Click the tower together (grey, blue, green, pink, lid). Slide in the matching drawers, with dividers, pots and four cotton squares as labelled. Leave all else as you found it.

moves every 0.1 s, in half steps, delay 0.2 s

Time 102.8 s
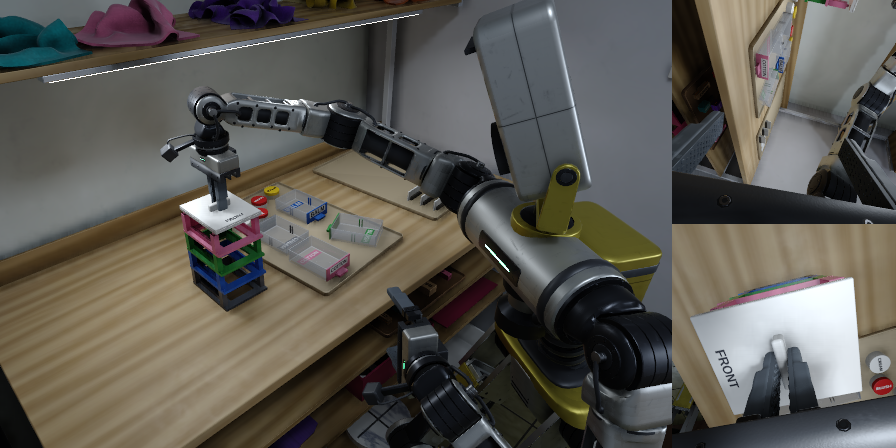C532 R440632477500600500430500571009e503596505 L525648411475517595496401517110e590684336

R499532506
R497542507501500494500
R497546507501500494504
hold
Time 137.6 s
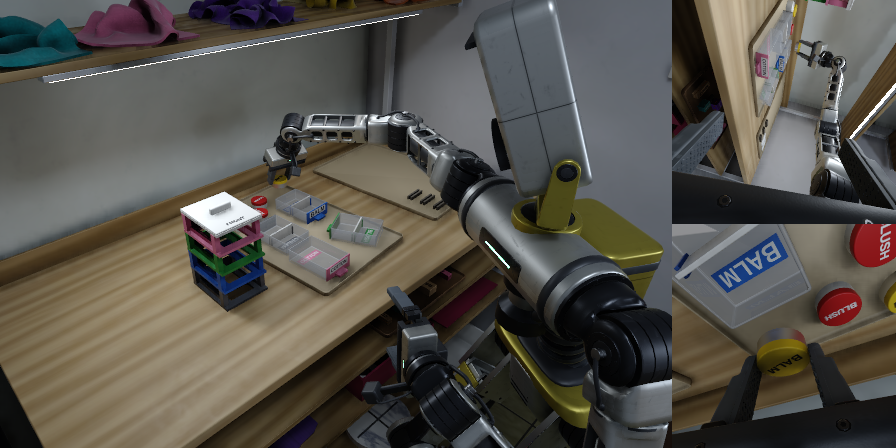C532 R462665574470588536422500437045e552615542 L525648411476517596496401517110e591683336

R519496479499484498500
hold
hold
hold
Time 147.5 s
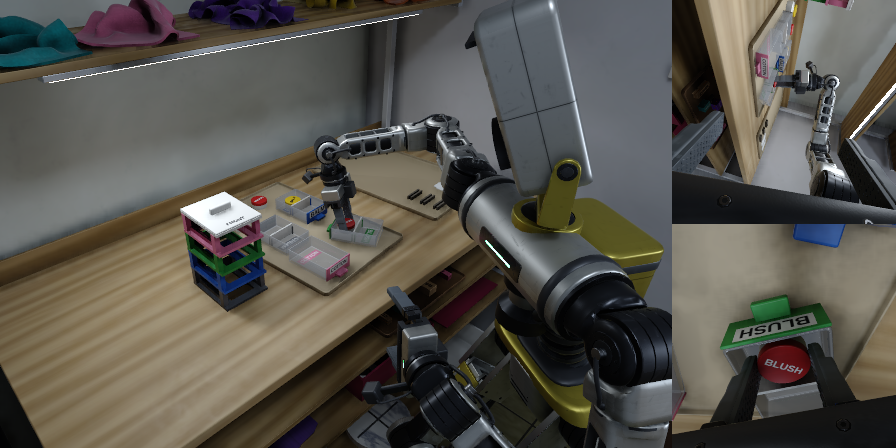C532 R509679533525597493529500596046e566616543 L525648411476517595496401517110e591683336

R500500500
R500500500498500501504
hold
hold
hold
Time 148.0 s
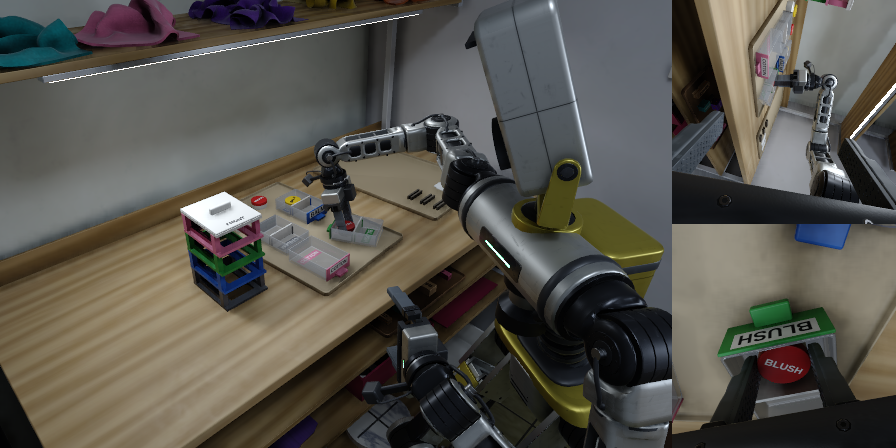C532 R508679533524597492529500596050e566616543 L525648411476517595496401517110e591683336

R500496500
R500476500
R500454500503502500500
R496438501505506507500
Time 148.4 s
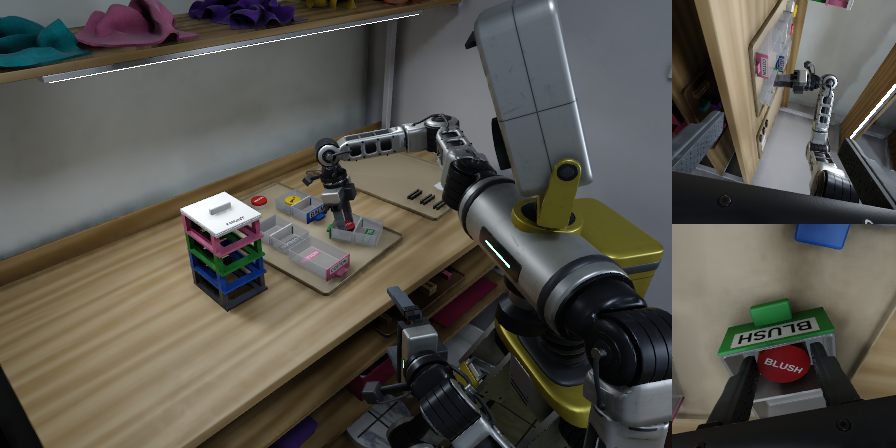C532 R508677533524597492529501596050e567616543 L525648411476517595496402517110e591683336

R484438502504508512500e504508499
R458460503505510514500
R429484504505510514508
R395498508507514517500
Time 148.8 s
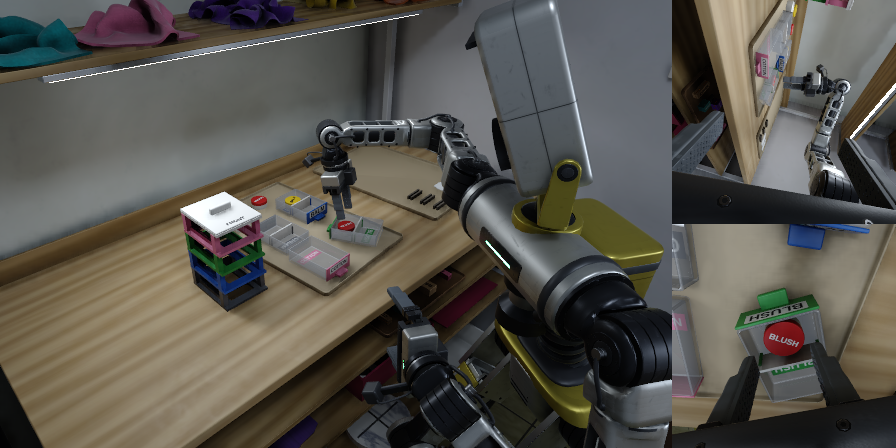C532 R504666533516599494535500594050e567617543 L526648411476517595496401517110e591683336

R372500510509516523500
R362500509510518525500
R360500511512518524500
R359502512513518522500
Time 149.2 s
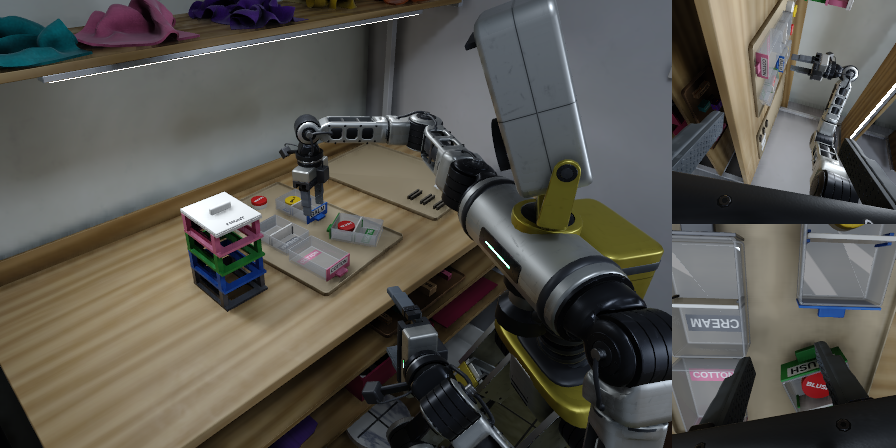C532 R479665535501600499545500589058e550614542 L525648411476517595496401517110e591683336

R359500512515518524500
R366500512513516522500e410486456 Le502500499
R382498510514514520500
R414496510512510516500
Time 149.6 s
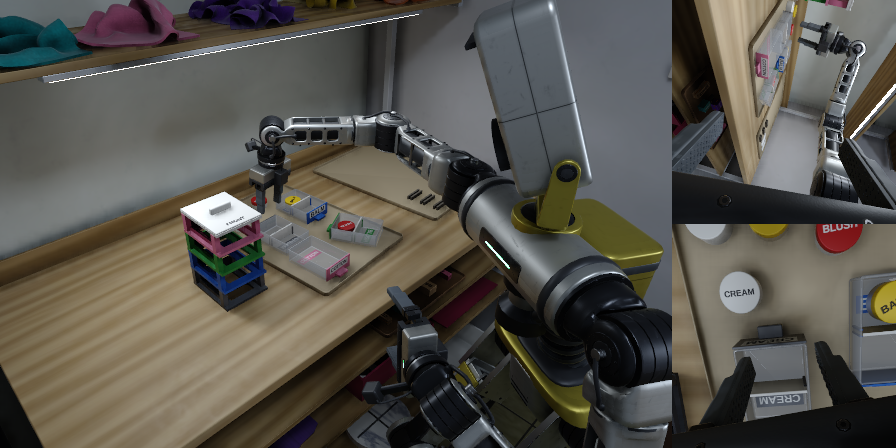C532 R453665537488599508555500584058e534612536 L525648411476517595496401517110e591683336

R449502507507506510500
R476500505503504505500
R491500501
hold
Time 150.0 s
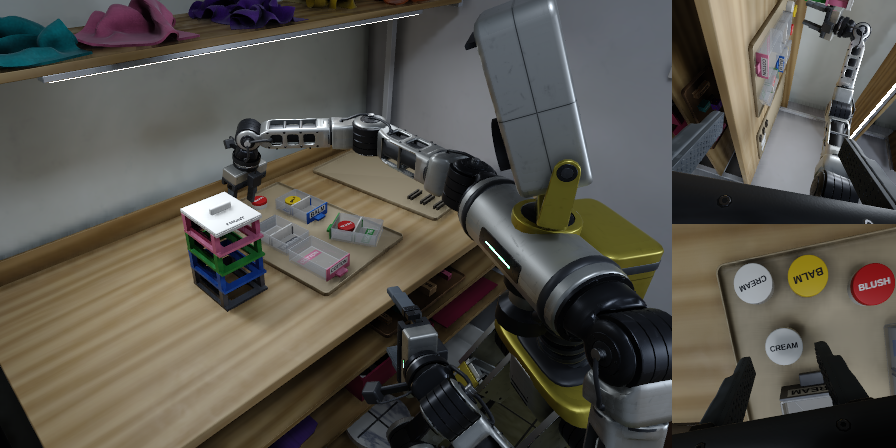C532 R437665538480597515561500579058e520610527 L525648411476517595496401517110e591683336

hold
R501520502
R500542500
R500556500
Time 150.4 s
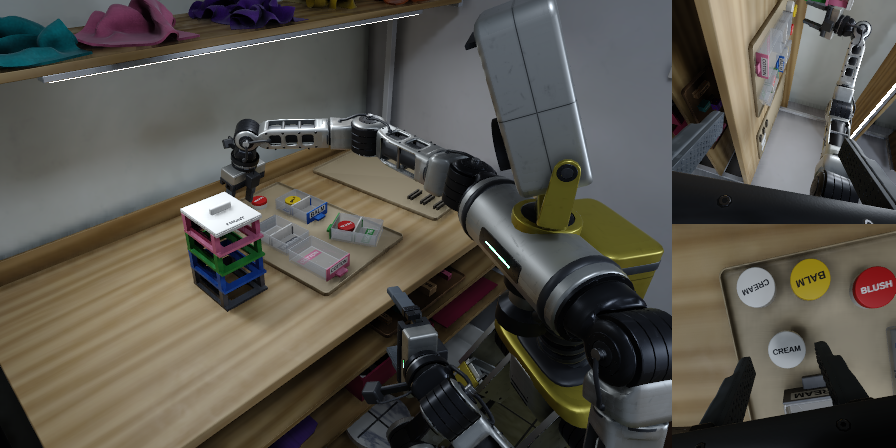C532 R436666538479597516561500579058e520611527 L525648411476517595496401517110e591683336

R500558500
R500548500
R500534500
R500518500
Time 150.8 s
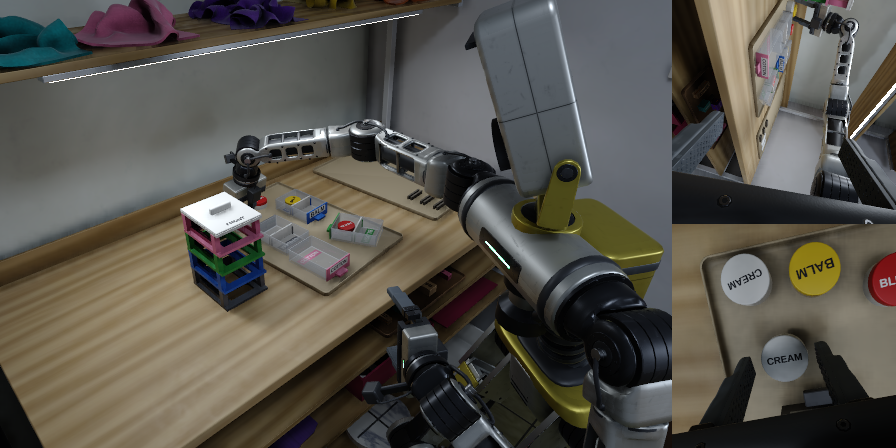C532 R436678539480597516561500579058e519614527 L525648411476517595496402517110e591683336

hold
hold
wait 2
R502498499500500500497
R500500500500500500496
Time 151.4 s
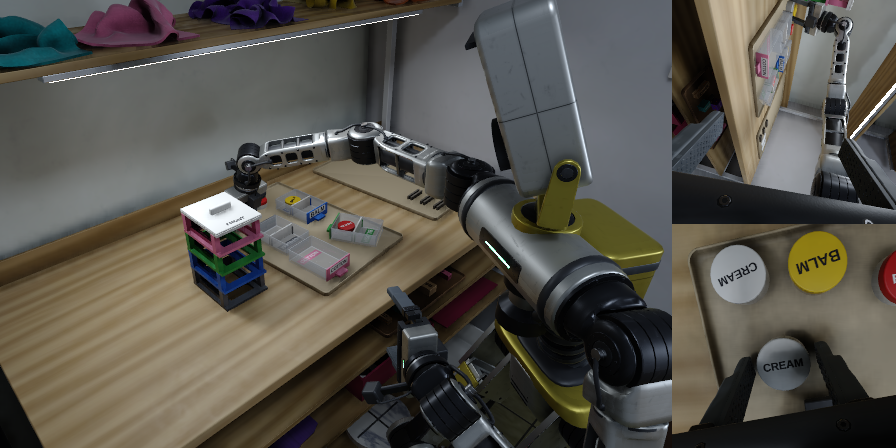C532 R436680539479597516561500579058e519615526 L525648411476517595496401517110e591683336

R500500500
R500500500500498500497
hold
R500500500500500500497
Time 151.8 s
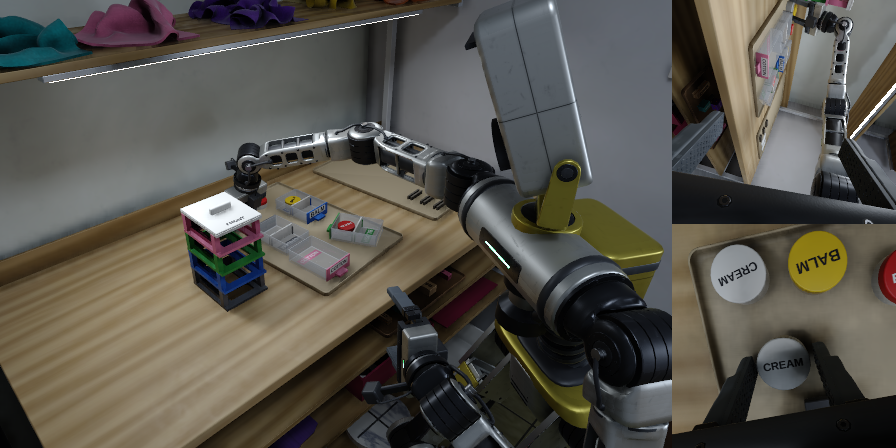C532 R437680538479597516560500580051e519615526 L525648411476517595496401517110e591683336

hold
R500500500500500500497
hold
hold
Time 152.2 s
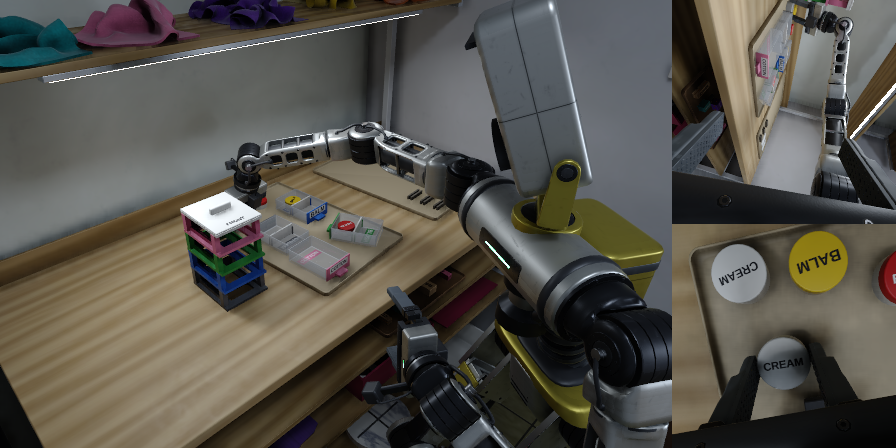C532 R437680538479597516560500580046e519615526 L525648411476517595496401517110e591683336

R500496500500500500497
R500482500
R502462499500500500496
R509438496500502500509
R521426492500502500509
